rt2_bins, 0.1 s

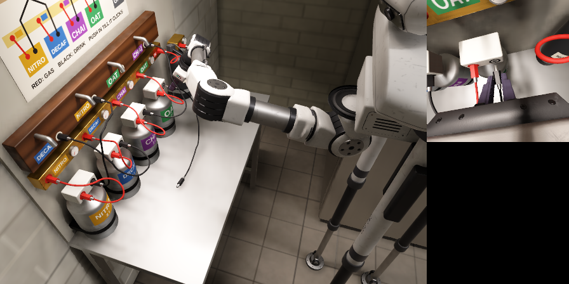R 859 -236 234, 53 1 -85, 1 -100 -1, 17. Base. Camera 356 671 987, 25 -64 -73, -95 -32 -4

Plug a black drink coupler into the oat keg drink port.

0 128 128 128 128 128 128 255 128 128 128
